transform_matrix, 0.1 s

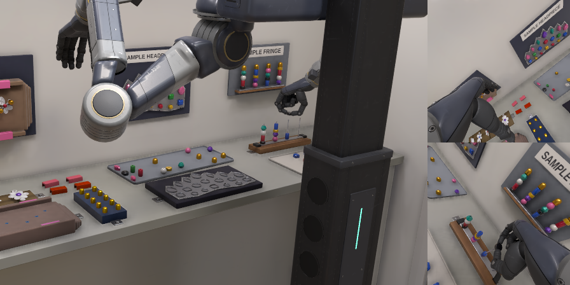R 457 -350 922, 5 2 -100, 89 45 5, 5, tips 18 32 106, 19 60 108, 6 45 65, -10 42 57, -21 41 52. L 355 401 1149, 0 0 -100, -100 0 0, 96, tips 15 12 123, 21 -106 124, 4 -106 125, -13 -107 122, -28 -104 102. Base. Camera -941 947 1434, 77 -55 -31, -57 -82 6
right matrix: -0.450 0.892 0.045 0.457 0.893 0.450 0.024 -0.350 0.001 0.051 -0.999 0.922; gripper: 0.005; thumb: 0.018 0.032 0.106; index: 0.019 0.060 0.108; middle: 0.006 0.045 0.065; ring: -0.010 0.042 0.057; little: -0.021 0.041 0.052
left matrix: 0.000 -1.000 -0.003 0.355 -1.000 0.000 -0.002 0.401 0.002 0.003 -1.000 1.149; gripper: 0.096; thumb: 0.015 0.012 0.123; index: 0.021 -0.106 0.124; middle: 0.004 -0.106 0.125; ring: -0.013 -0.107 0.122; little: -0.028 -0.104 0.102
base: 0.000 0.000 0.000

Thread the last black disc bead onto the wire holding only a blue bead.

right matrix: -0.450 0.892 0.045 0.457 0.893 0.449 0.024 -0.350 0.001 0.051 -0.999 0.919; gripper: 0.001; thumb: 0.018 0.034 0.105; index: 0.019 0.056 0.106; middle: 0.006 0.044 0.065; ring: -0.010 0.042 0.058
left matrix: 0.000 -1.000 -0.003 0.355 -1.000 0.000 -0.001 0.401 0.001 0.003 -1.000 1.149
